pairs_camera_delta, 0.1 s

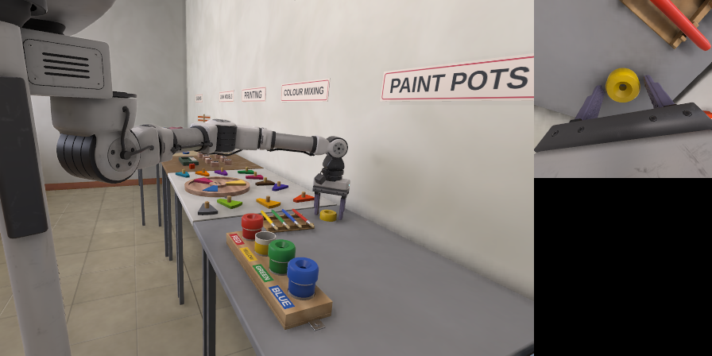R 207 119 975, -4 97 23, -90 -14 41, 71. Base. Camera 1130, 5 -97 -23

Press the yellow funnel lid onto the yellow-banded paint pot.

position x=+0 y=+0 z=+0 grip=-22 | base forward=+0 left=+0 turn_left=+0.0
